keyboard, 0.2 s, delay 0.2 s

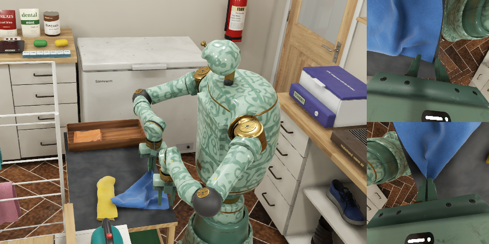R -46 1089 1465, -3 100 -2, -96 -4 -29, 2. L 24 1100 1271, -2 100 0, 100 2 9, 35. Base. Camera 1132, 4 50 87, 100 -8 0

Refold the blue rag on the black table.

R> x2 L> f4
